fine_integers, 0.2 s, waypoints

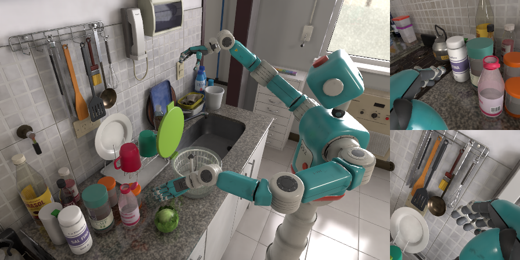R 485 -258 519, 46 32 -83, 86 -39 33, 52, tips 10 0 82, 14 62 83, 3 62 83, -8 63 80, -18 62 71. L 549 81 234, 37 -56 -74, -87 -50 -5, 63, tips 10 24 71, 14 -86 73, 2 -87 72, -8 -87 70, -20 -82 56. Camera 502 626 818, -5 -83 -56, -100 4 3
48546,-25811,51868,24456,17321,9218,5168,981,37,8229,1389,6209,8259,265,6181,8270,-821,6253,8030,-1846,6210,7090,54873,8086,23442,22941,-13634,9236,6340,998,2388,7082,1423,-8604,7275,250,-8675,7210,-836,-8652,6970,-2023,-8198,5563

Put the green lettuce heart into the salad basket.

48540,-25809,48110,24449,17341,9240,5187,991,14,8226,1384,6222,8269,267,6195,8271,-824,6239,8031,-1860,6408,7027,54842,8123,19709,22938,-13629,9242,6340,1001,2402,7073,1363,-8760,7033,250,-8673,7215,-840,-8624,6951,-1940,-8243,5515
